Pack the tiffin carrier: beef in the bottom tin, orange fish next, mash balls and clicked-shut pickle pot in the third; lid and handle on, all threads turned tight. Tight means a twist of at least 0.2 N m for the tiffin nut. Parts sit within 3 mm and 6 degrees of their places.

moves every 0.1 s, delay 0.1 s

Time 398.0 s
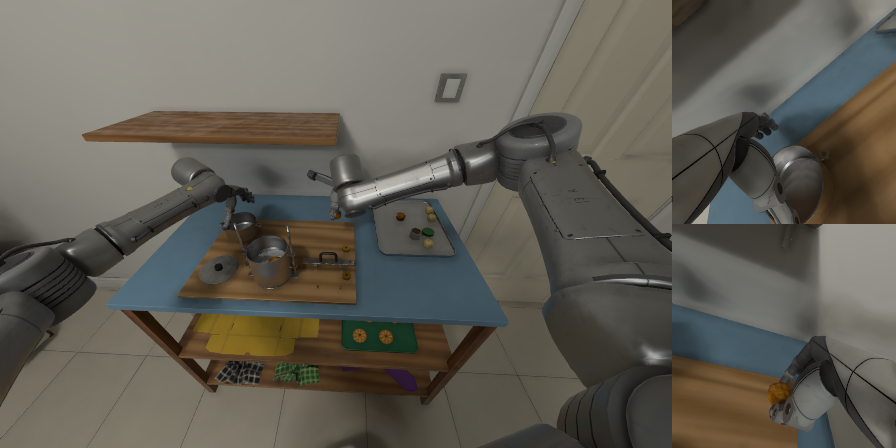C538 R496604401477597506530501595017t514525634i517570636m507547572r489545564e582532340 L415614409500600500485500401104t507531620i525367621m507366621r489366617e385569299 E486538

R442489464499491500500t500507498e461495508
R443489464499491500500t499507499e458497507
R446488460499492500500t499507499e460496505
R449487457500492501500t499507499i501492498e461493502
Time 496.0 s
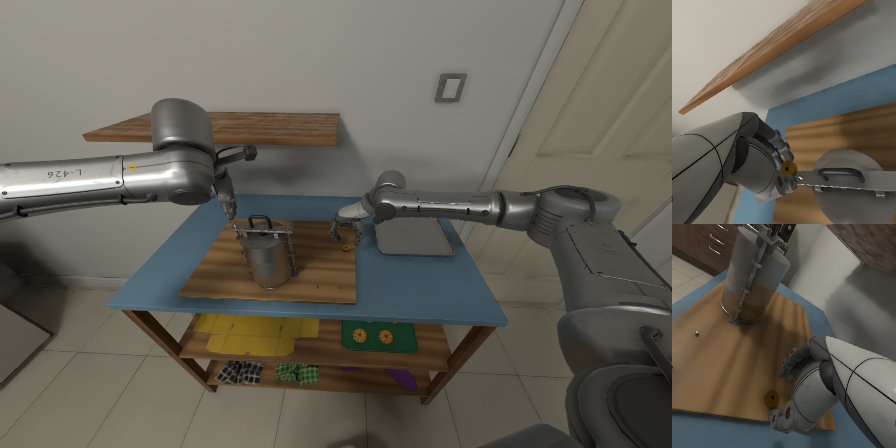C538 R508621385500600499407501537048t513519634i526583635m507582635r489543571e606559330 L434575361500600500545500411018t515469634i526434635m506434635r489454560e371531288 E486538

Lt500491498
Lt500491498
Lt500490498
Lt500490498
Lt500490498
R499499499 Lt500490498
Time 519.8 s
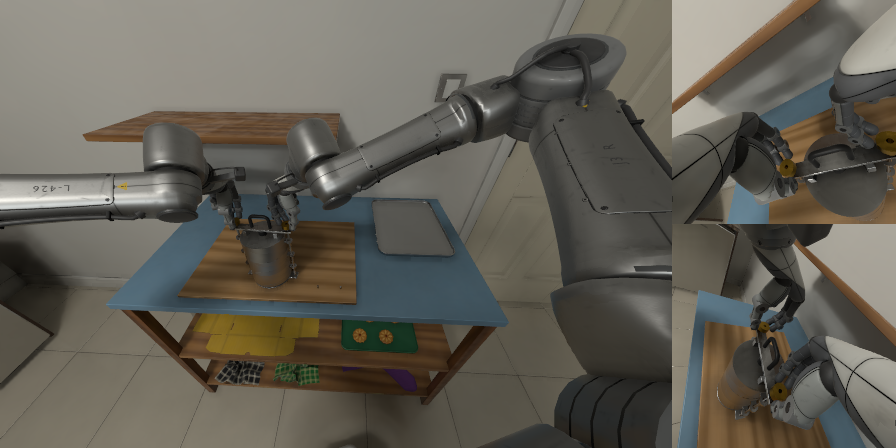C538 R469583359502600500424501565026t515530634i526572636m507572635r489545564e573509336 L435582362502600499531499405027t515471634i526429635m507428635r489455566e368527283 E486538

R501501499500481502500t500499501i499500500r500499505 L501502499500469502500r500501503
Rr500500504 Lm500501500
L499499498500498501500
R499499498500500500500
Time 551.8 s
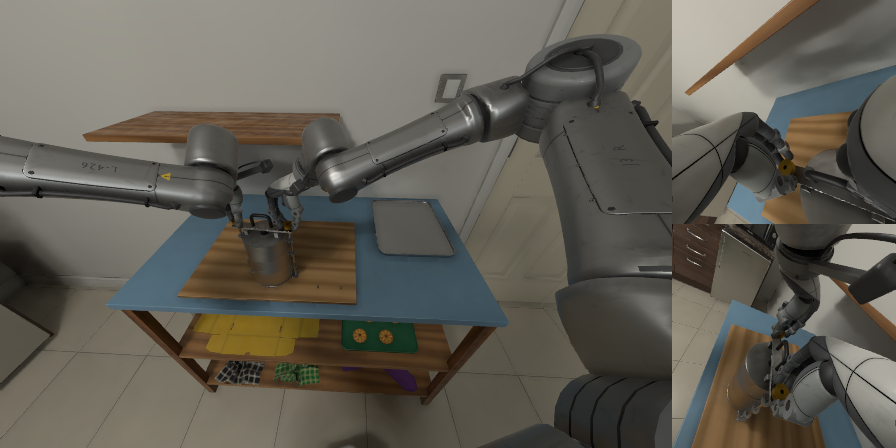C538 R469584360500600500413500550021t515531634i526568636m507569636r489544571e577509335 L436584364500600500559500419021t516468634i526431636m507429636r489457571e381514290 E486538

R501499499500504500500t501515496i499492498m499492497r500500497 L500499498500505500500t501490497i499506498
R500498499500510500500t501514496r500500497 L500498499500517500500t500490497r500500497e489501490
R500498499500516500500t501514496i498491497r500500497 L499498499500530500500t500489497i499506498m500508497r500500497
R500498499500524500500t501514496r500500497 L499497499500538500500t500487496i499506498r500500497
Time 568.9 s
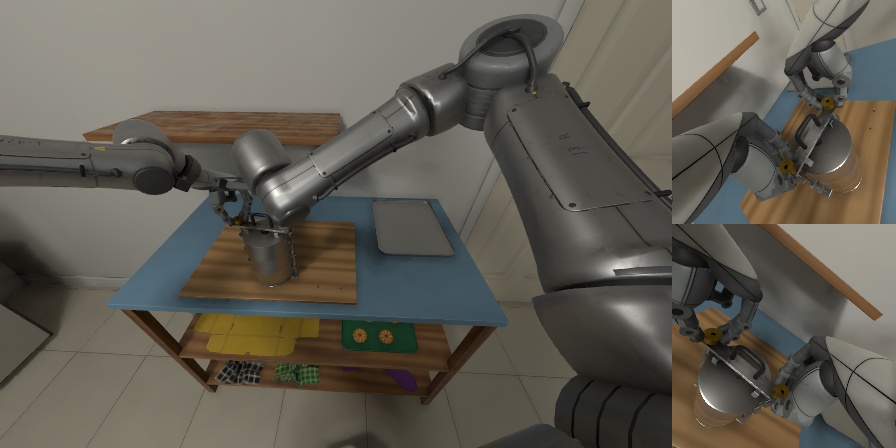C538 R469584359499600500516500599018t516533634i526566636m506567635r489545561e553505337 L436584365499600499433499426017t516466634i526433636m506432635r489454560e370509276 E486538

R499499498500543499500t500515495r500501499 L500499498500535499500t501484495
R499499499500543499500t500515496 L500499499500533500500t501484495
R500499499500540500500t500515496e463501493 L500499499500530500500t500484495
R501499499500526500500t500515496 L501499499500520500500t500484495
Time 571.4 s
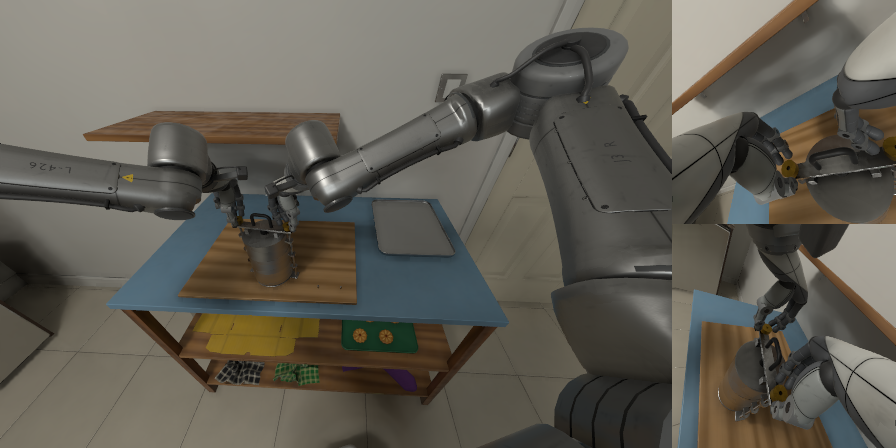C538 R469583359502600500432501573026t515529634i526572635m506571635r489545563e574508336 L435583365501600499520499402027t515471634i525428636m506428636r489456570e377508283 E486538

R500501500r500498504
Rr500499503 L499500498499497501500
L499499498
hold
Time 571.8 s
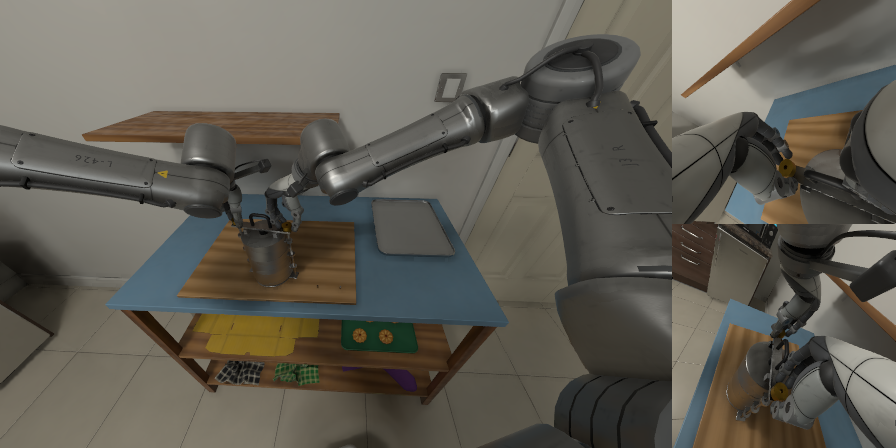C538 R469584359500600500414500552027t515529634i526572635m506572635r489543570e576509335 L435584365501600500557500418027t515471634i525428636m506428636r489456571e382507288 E486538

hold
hold
hold
R500498499t500502500i500498500m501498500 Lt501496500i500505500m500504500
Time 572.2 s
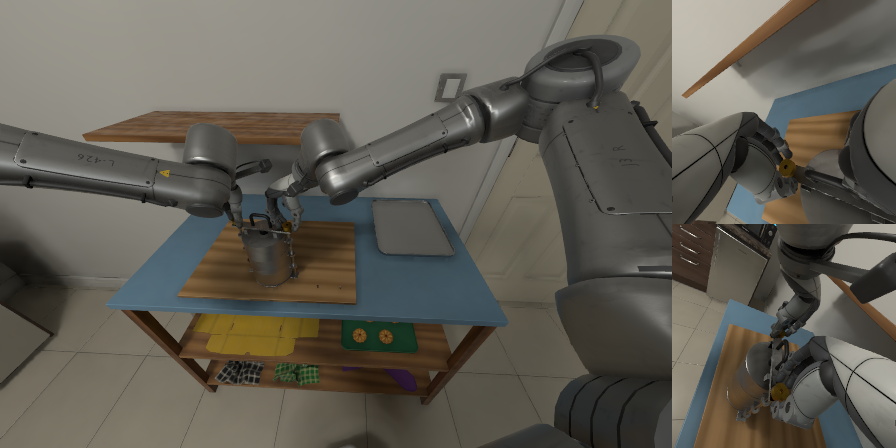C538 R469584359500600500415500552026t515529634i526572635m506572635r489543571e576509335 L435584365500600500557500418027t515471634i525428636m506428636r489456571e383507289 E486538

R501498498t501504500i500496500m501496500 L501498499t501494500i500507500m500506500
L501499499i500507500
Rt501504500i500496500m500496500 L501500499t501495500i500502499m500501499
Rt500501500i500499500m499500500 L501500499501501500500t500496498i499505498m500503498
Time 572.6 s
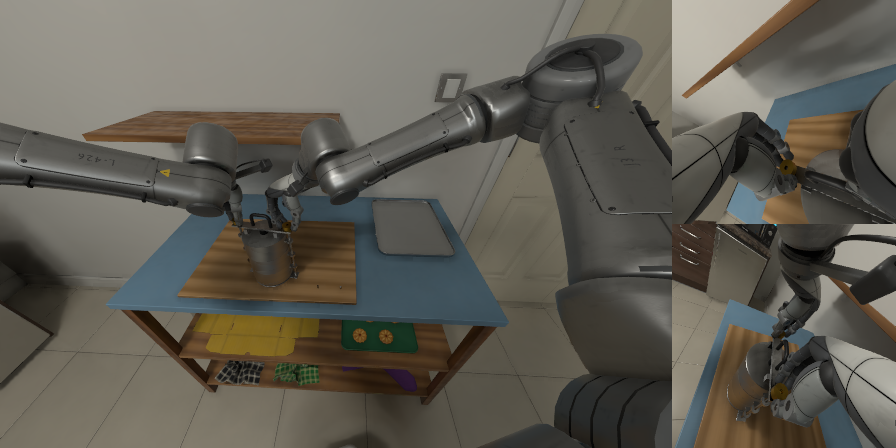C538 R469583359500600500415500552021t515532634i526569635m507569635r489543571e577509335 L435583365500600500557500418020t516467635i526432637m506431636r489456571e383507289 E486538

R501500499500501499500t500507498i499497499m499497499r500500499 Lt501490497i499507498m500506498r500500497
R500500499500502499500t501513496i499494498m500495498r500500497 L500499499500502500500t501485495i499510497m500509497
R500500499501504500500t501515495i499492497m500493497 L500499499500505500500t501484495r500500497
R500499499501510500500t501515496i499492498r500500497e495499501 L500499499500517500500t501484495r500500497e489502491
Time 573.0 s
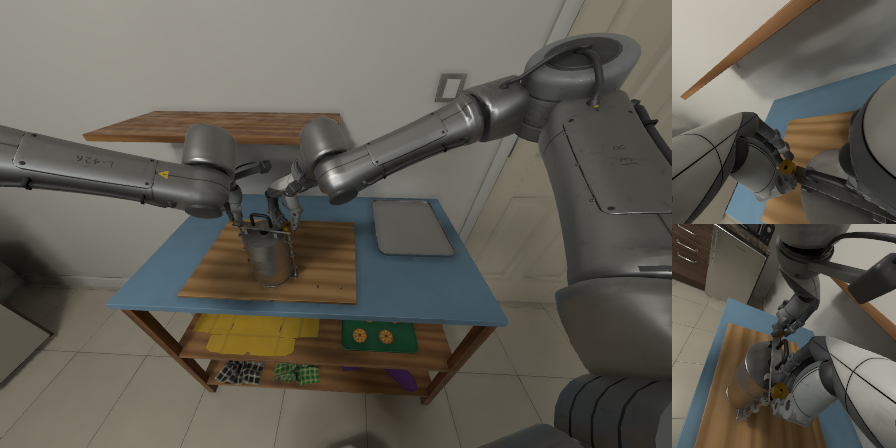C538 R469584359501600500416501554019t516533634i526569635m507568635r489543569e576509335 L435584365500600500555500417017t516466634i526433636m507432636r489456569e383508289 E486538

R500498499500517500500t501514496r500500497 L500498499500530500500t501484495r500500497
R499498499500525500500t500509498i499494499m500497499r500500497 L500498498500538500500t501484496r500500497
R499499498500531500500t500509497r500500497 L500498499500541499500t501485496r500499497
R500499498501537500500t500511497m500497499r500501497e472494503 L500497500500543499500t501485495r500499497e481505482
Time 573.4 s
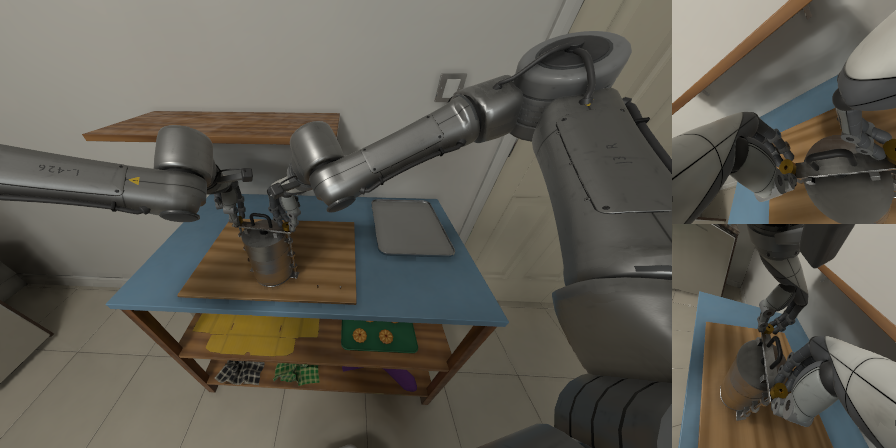C538 R469583359500600500430500571018t516533634i526568635m507567634r489543566e574509336 L435584365499600500523500403017t516466634i527433636m507432636r489456566e376509283 E486538

R500499498501540500500t501514496i498493498m500496499r500501497 L501497500501543499500t501484495r500499497
R500499498501542500500t501515496i498492498 L502497500501543499500t501484495r500499497
R500499498500542499500t501515496r500501498e455489498 L502497499500542499500t501484495
R500499498500542499500t501515495m500495498 L502498498500540500500t501484495r500499498
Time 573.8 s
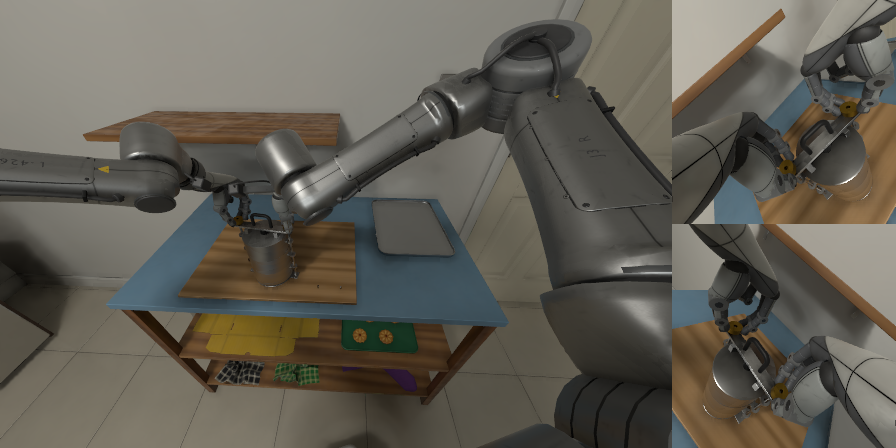C538 R469584359500600500478500597018t516533634i526568635m507567635r489544562e562506337 L436584365500600500463499407017t516467634i526434635m507432636r489455562e370511276 E486538

R500499498500543499500t501515495r500501499 L502498497501538500500t501484495r500499499
R499499498500543499500t501515495r500502499e454496495 L502498497501537500500t501484495
R499499499500543499500t500515496i499492497 L501499498500535500500t502484495
R499499499501543499500t500515496 L501499499500533500500t501484495
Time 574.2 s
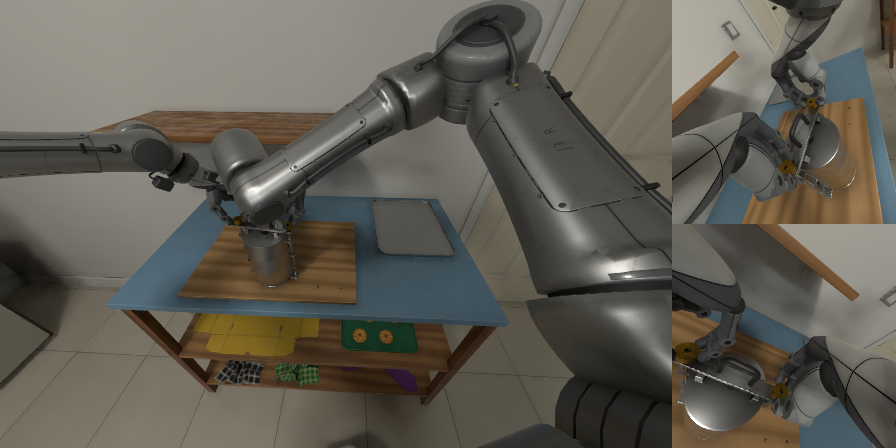C538 R469583359500600500544500590018t516534634i526568636m507568635r489546560e544502335 L436584365500600501416500445017t516467634i526434635m507432636r489454560e369515278 E486538

R501500500500541499500t500514496i499494498 L500499499499530500500t502484495
R501500499500527499500t500514496 L501499499499520500500t502484495
R501499499500511500500t500514496 L501499499t501484495
Rt500514496m500493498 L501499498500502501500t501484495
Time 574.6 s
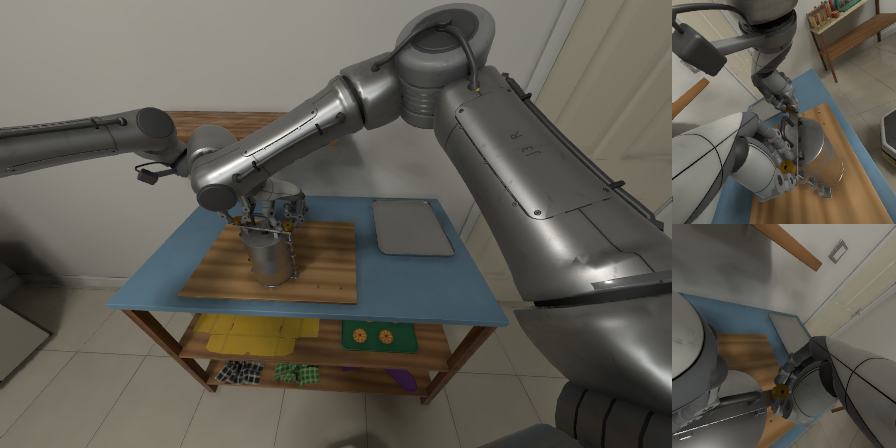C538 R469584359501600500579499561018t516534634i526567635m507568635r489547560e532503333 L436584365501600500403501477017t516466634i527433636m506432636r489454560e371525284 E486538

Rt500514496 Lt501484495
Rt500514496 L501499499t502484495
Rt500514496 Lt502484495
Rt500514496 Lt502484495
R502499500t500514496m499493497 Lt502484495i498509497
R503499500t500514496 L502499499t502484495
R503499500500501500500t500514496 Lt502484495e503498503
Rt500514496 Lt502484495
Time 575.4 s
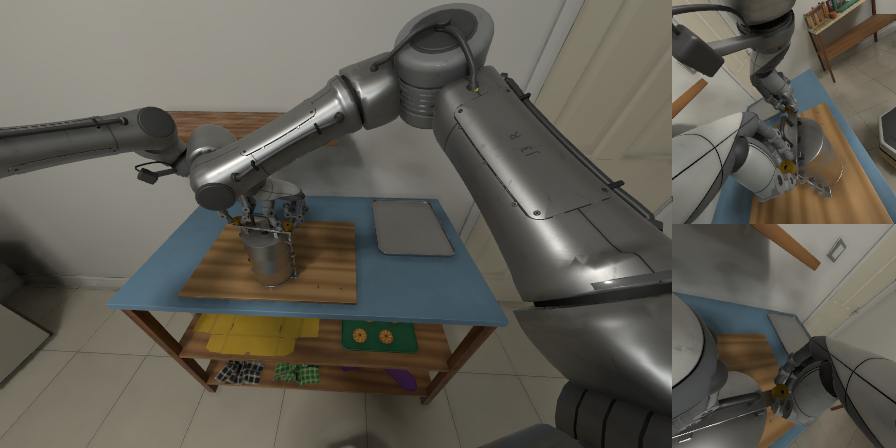C538 R469583359500600500580500561018t516533634i526567635m507568635r489547560e531503333 L435584365500600500403500478017t516466634i526433636m506432636r489454560e371525285 E486538

Rt500514496 Lt502484495
Rt500515496 Lt502484495
R502499499t500508498i499497499m500497499e497499498 Lt502484495
Rt500501500i500499500m500499500e495496496 Lt502484495
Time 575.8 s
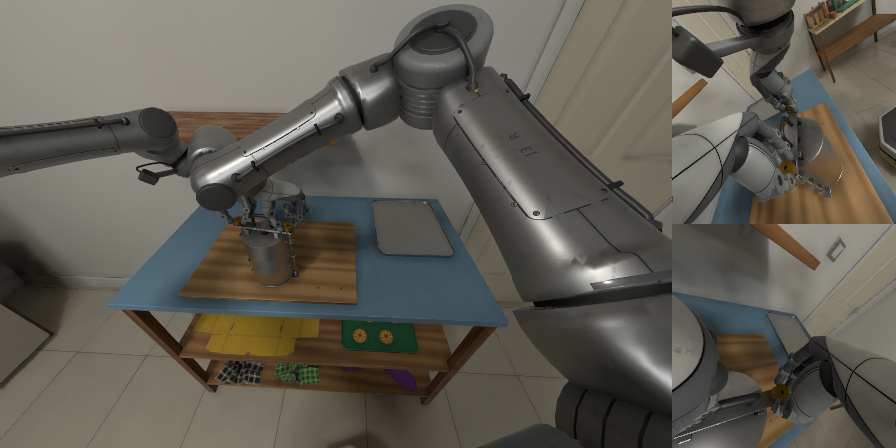C538 R469584359500600500580500560018t516533634i526566635m506568635r489547560e531504333 L435584365500600500403500478017t516466634i526433635m506432636r489454560e371524285 E486538

R501498499500496500500t500499500i500501500m500501500 Lt502484495
R501498498500487500500i500501500 Lt502484495
R501498498500476500500i500501500m500501500e516497502 Lt502484495
R502498498500466500500t500499500i500501500m500501500 Lt502484495
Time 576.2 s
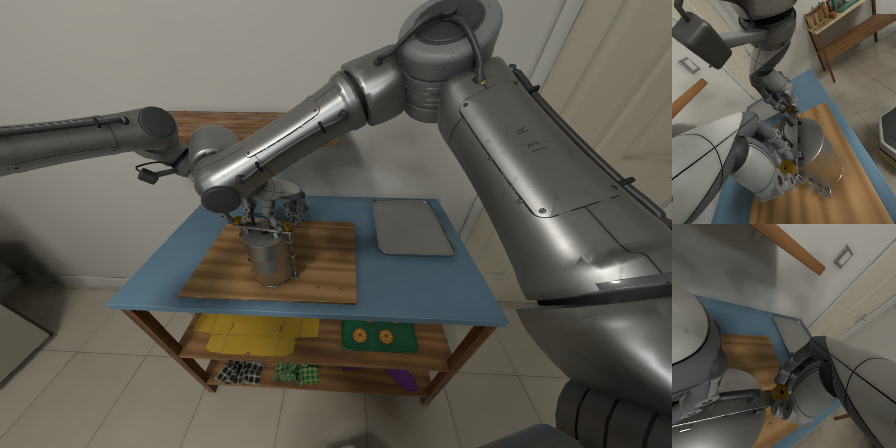C538 R469583359501600500575499566021t515531634i526568635m506569635r489547560e532501332 L435584365500600500403500478017t516466634i526433635m506432636r489454560e371524285 E486538

R502499499500462500500t500498500i500502500m500502500 Lt502484495
R502500500500464501500 Lt502484495
R502501500500472501500 Lt502484495
R502500499500486501500i500501500r500499502 Lt502484495
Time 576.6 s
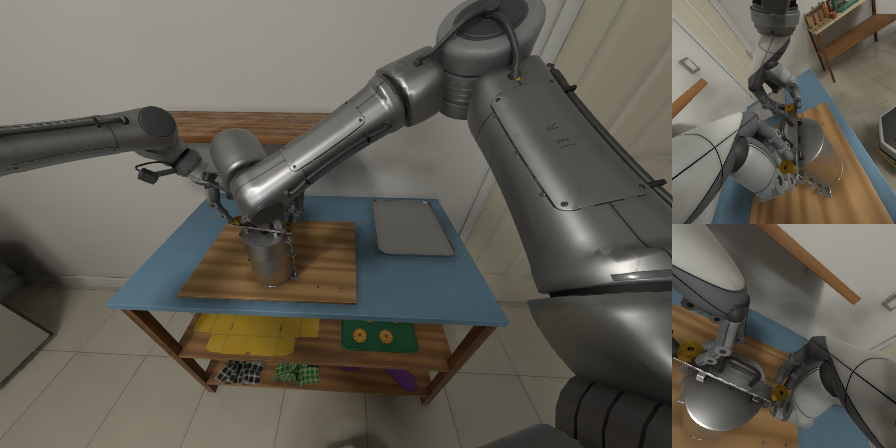C538 R469583359501600500530499596025t515529634i526570635m506571635r489547560e544501334 L435584365500600500403500478017t516466634i526433635m506432635r489454560e371524285 E486538

L501499499t502484495
R500499499500500500500 Lt502484495
Lt502484495
Ri500501500r500498504 Lt502484495
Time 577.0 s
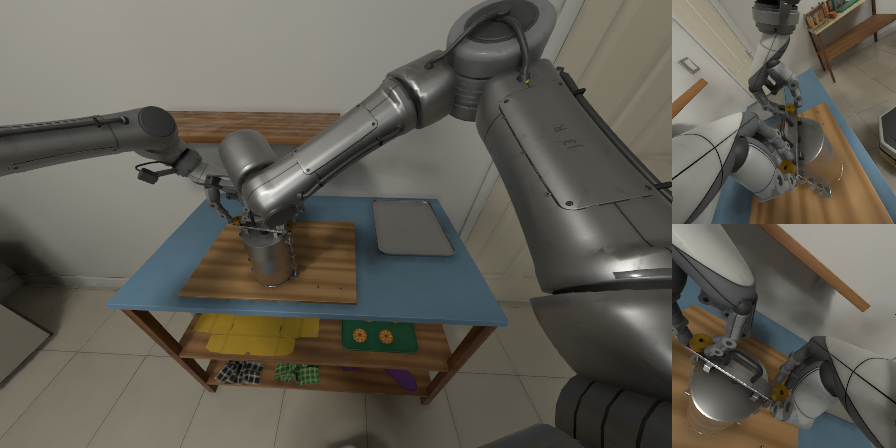C538 R469583359501600500522499597025t515529634i526571635m506571635r489546562e548501335 L435584365500600500403500478017t516466634i526433635m506433635r489454560e371524285 E486538

Rm500501500r500499506 Lt502484495
R502500499t501503500i499497500m500497500r500498509 Lt502485495i498508498
R501502499500500501500t501505500i499495500m500496500r500499506e499501501 Lt502485495m500507497
R501502498m500496500 Lt502485496
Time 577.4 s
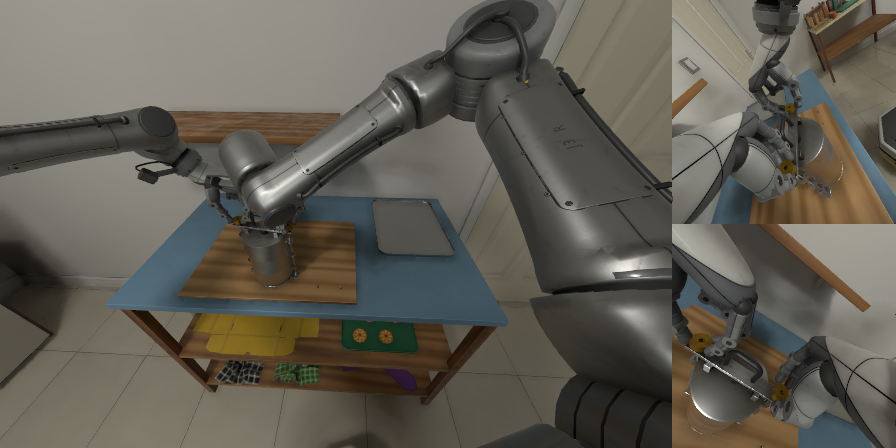C538 R469584359501600500522499597024t515530634i526570635m506570635r489544570e547501335 L435584365500600500403500478017t516466634i526433636m506432635r489454560e371524285 E486538

R501501498499500501500t500499500i500495500m500495500 Lt502485496
Rt500506498i500497499m500497499 Lt502485495
R501500499t502522493i499489497m500490496r500500498 Lt502485496
Rt504537485i497483493m499485492r500500497 Lt502485496m500506498
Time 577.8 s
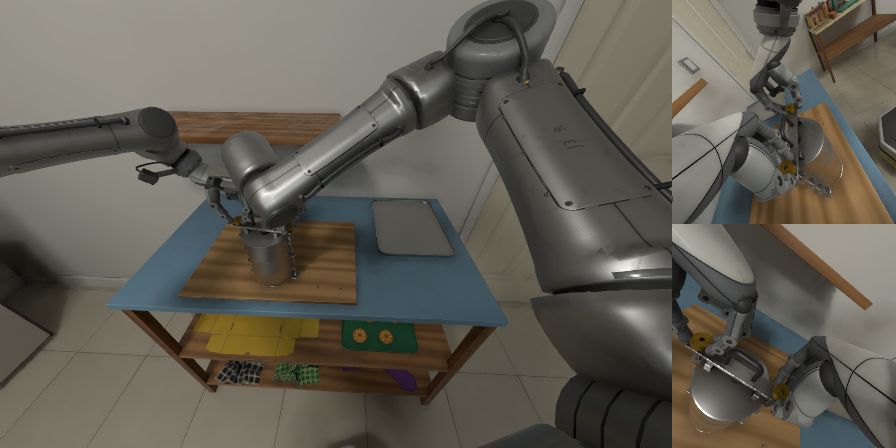C538 R469584359499600500522501597019t515532634i526567636m506567635r489544571e548501335 L435584365500600500403500478017t516467634i526433636m506433635r489454560e371524285 E486538

Rt505540481i497480492m499482491r500500497 Lt502485496
R501499499500506500500t505540481i496479491m499481490r500500497 Lt501485496
R501499499500519500500t505539482m500481491r500500497 Lt501486496
R501499499500529500500t504538482r500500497 Lt501487496i499507498
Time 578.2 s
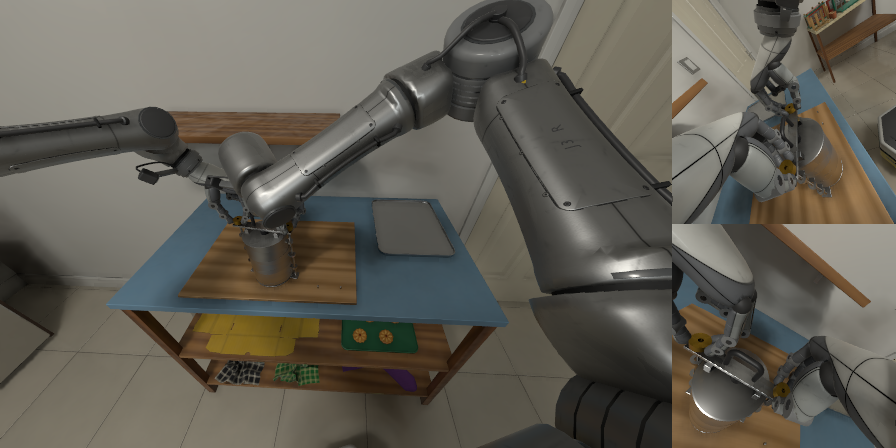C538 R469585359499600499528501596015t516535634i526566635m504566634r489544567e547501335 L435584365500600500403500478017t516466634i526433636m506432636r489454560e371524285 E486538

R501499499500533500500t503533486i497483493m502484493r500500497 Lt501487496
R501499499500528499500t503530487i497484494m501485493r500501497e473501496 Lt501488497m500506498
R501499499500516499500t503533486i497484494m500483492r500501497 Lt501488497
R501500499500505500500t504535484i497483493m499481491r500501497
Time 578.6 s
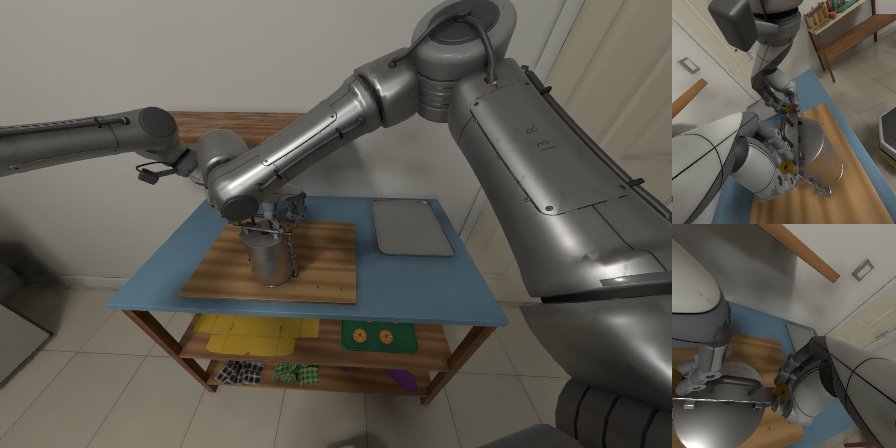C538 R469585359500600500564500577017t516534634i526566635m507568635r489544564e536501333 L435584365500600500402500478018t516467634i526433636m506432636r489454560e371524285 E486538

Rt503535485r500501498 Lt501488497
Rt503534485m500481491 Lt501489497
Rt503534485i496484494m499482491r500502499 Lt501489497i498506498m500505498
Rt503533485 Lt501489497
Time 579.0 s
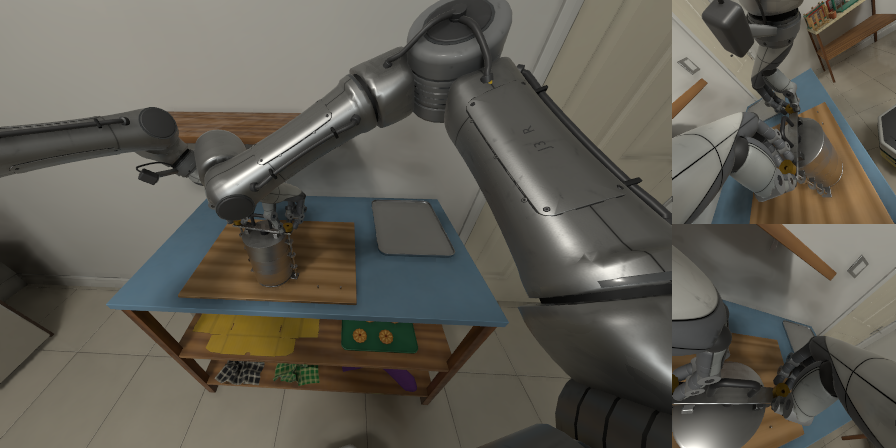C538 R469585359500600500565500576016t516534634i527565635m507568636r489545561e535501333 L435584365500600500402500478018t516467634i526433636m506432636r489454560e371524285 E486538

Rt501519494i498491497m499490496r500500499 Lt501490497
Rt500502500i500499500m500499500r500499501 Lt501489497
Rt500499500i501500500m501500500 Lt501488496
Ri500501500m500501500 Lt501487496i499507498m500506497
Rt500500499m500502500 Lt501486496
Rt500500499i500501500 Lt501485496i499508498m500507497
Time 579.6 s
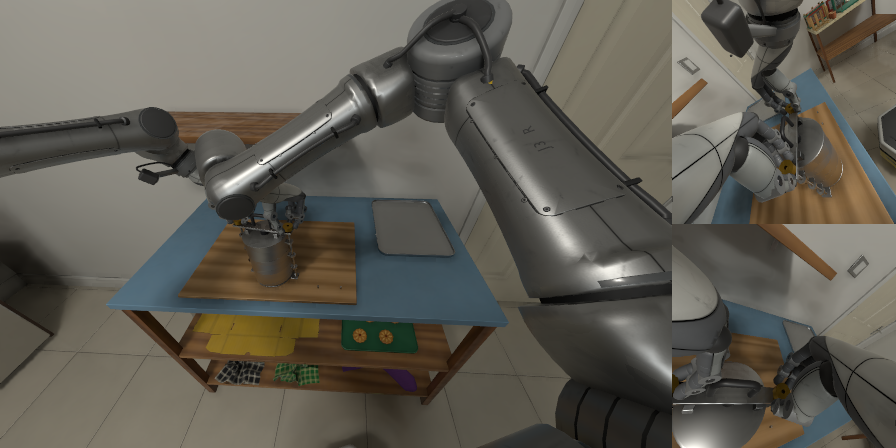C538 R469585359500600500565500576020t515532634i527567635m507569636r489546561e535501333 L435584365500600500402500478018t516466634i526433636m506432635r489454560e371524285 E486538

Rt499496500i500504500m500505500 Lt501483495i498509497m500508497
Rt499496500i500505499 Lt501483495
Ri500503500m500502500r500499501 Lt501484495
Rt500499500i499501500m500499500r500498505 Lt501484495
R501498499t500501500r500498507 Lt501484495
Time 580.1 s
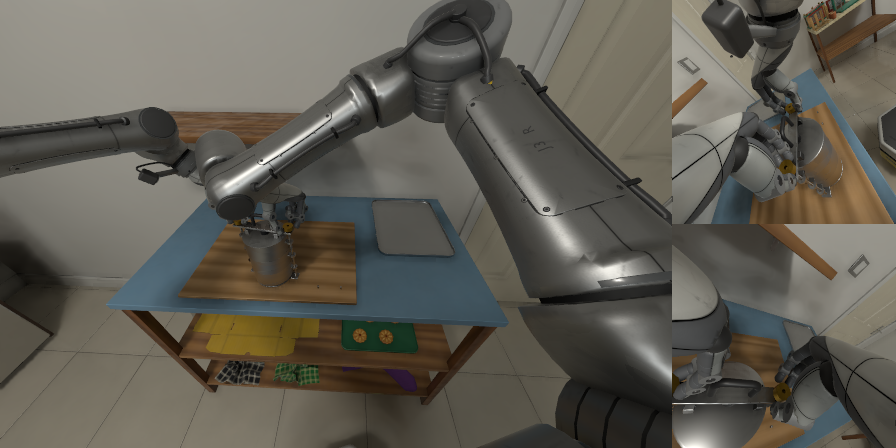C538 R469585359500600500565500576029t515528634i527571635m507574636r489545562e535501333 L435584365500600500402500478017t516466634i525433636m507432635r489454560e371524285 E486538

R501497499500501500500i499500500r500499506 Lt501484495
R502496498500497500500r500500505 Lt501484495
R502496498500488500500 Lt501484495
R503497498500478500500r500500502 Lt501484495
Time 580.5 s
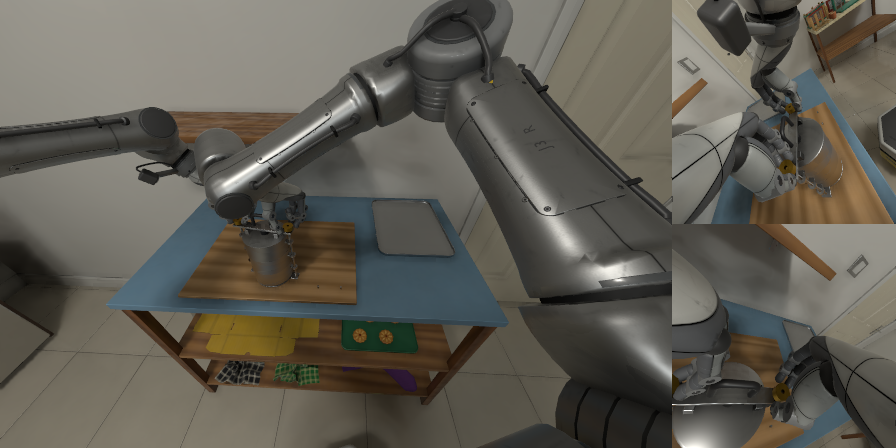C538 R469584359500600500566500575027t515529634i526572635m507573636r489543568e535501333 L435584365500600500402500478017t516466634i525433636m507432635r489454560e371524285 E486538

R503498498500470501500 Lt501484495
R502499499500467501500e531503505 Lt501484495
R502500499500468501500 Lt501483495
R501501500501475500500 Lt501483495
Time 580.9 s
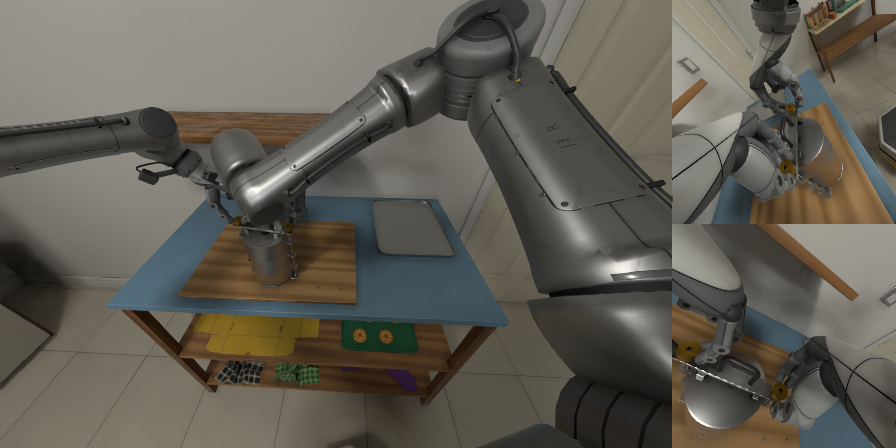C538 R469583358500600499531501595027t515529634i526572635m507573636r489543571e545501334 L435584365500600500402500478017t516466634i525433636m507432635r489454560e371524285 E486538

Lt501483495
R501500499500496501500 Lt501483495i499509498
Lt501484495
R501499499 Lt501484495
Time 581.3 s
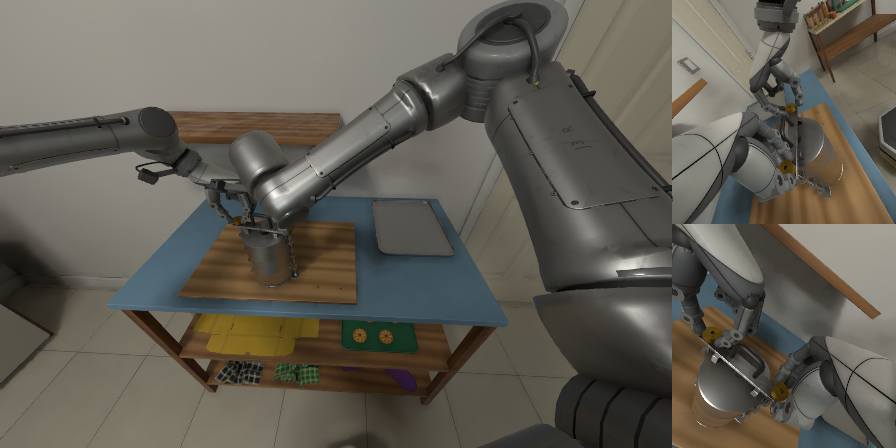C538 R469584358500600500510500600027t515529634i526572635m507573636r489543571e552502335 L435584365500600500402500478017t516466634i525433636m507432635r489454560e371524285 E486538

Lt500485495i499508497m500507497
Lt500486496
Rt500502500i499498500m500496499 Lt500487496i499507498m500506498
R500501499t501506500i499494500m500494499 Lt500486496i498507498
Rt501509501i500496501 Lt500485496i498508498m500507498
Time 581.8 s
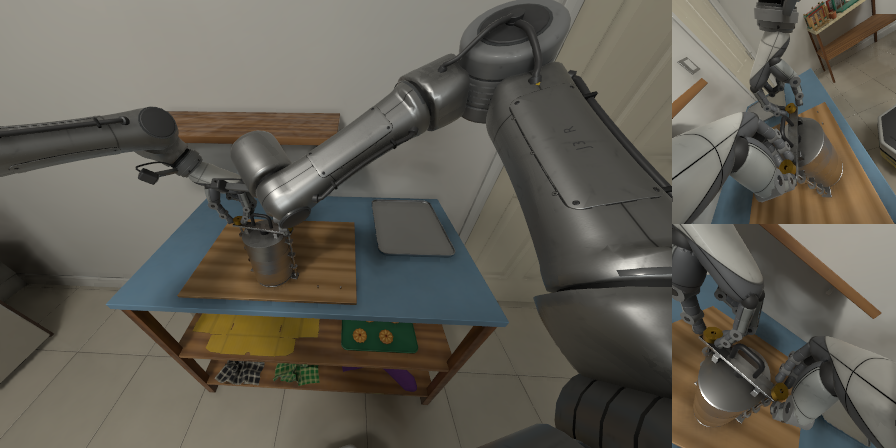C538 R469584358499600500509500600026t515529634i526571635m507572636r489543571e552502335 L435584365500600500403500478017t516466634i526433636m507432635r489454560e371524285 E486538

Rt501504500i500499500m500501500 Lt500486496
Rt500505498i500497499m500497499 Lt500486496
Rt502520492i498489496m499489496r500500498 Lt500487496i499507498m500506498
Rt504533485i497482493m499482492r500500497 Lt500487496
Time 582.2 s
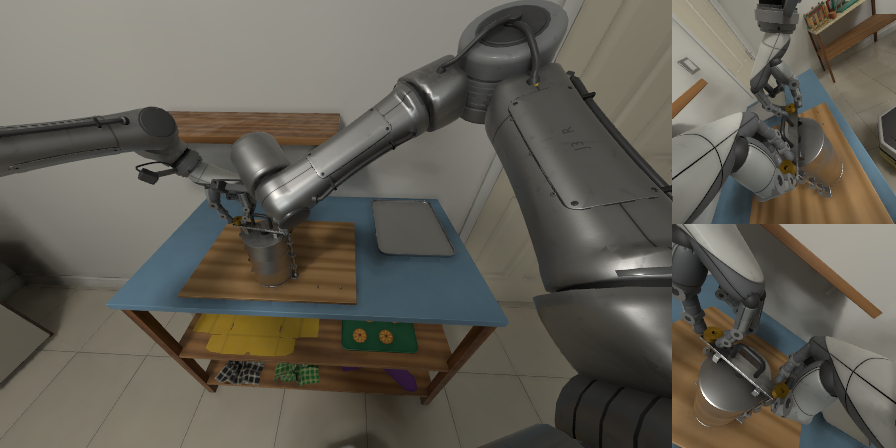C538 R469584358499600500509500600020t516533635i526569636m507570635r489543571e552502335 L435584365500600500402500478017t516466634i526433636m507432636r489454560e371524285 E486538

Rt504538482i497480492m499481491r500500497 Lt500488497i499506498m500505498
R501499498500506499500t504538482i497479492m499481491r500500497 Lt500488497
R501499498500516499500t504537482r500500497 Lt500489497
R500499499500525500500t504537482r500500497e473497497 Lt500489497
